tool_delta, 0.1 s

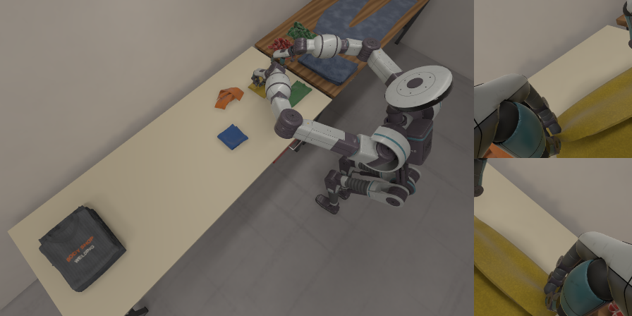R 320 1315 1368, -3 100 1, -86 -3 51, 0, tips 22 52 151, 30 67 153, 6 68 153. L 186 1305 1194, -3 100 2, 73 3 -68, 0, tips 21 -50 151, 29 -71 154, 6 -70 153. Base. Camera 2178, 2 90 43, 100 -2 0

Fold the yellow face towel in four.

R500500501500500500501t501504498i499497499m500500500 L500500500500500500499t501494498i500505498m500501500 B500500500
